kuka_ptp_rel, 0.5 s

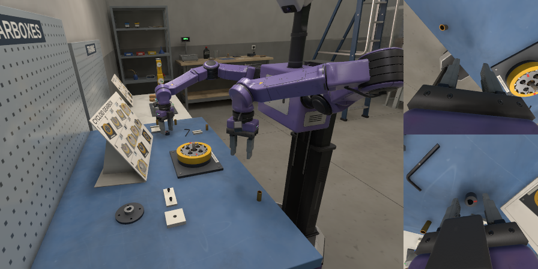R joints 101 38 63 69 80 89 52, 617 -283 27, 0 0 -100, 78 63 0, 52. L joints 150 58 33 122 -41 -89 -62, 422 264 132, 0 0 -100, 71 -71 0, 47. Torso joints 719. Base. Camera 728 894 514, -23 -88 -41, -96 27 -3

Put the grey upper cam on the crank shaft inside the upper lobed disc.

R: PTP_REL {A1 -0.20, A2 -0.14, A3 -0.01, A4 -0.36, A5 0.10, A6 -0.08, A7 -0.19}
R: GRIP(11.6)
L: PTP_REL {A1 -0.13, A2 -0.15, A3 0.08, A4 -0.12, A5 0.04, A6 0.05, A7 -0.03}
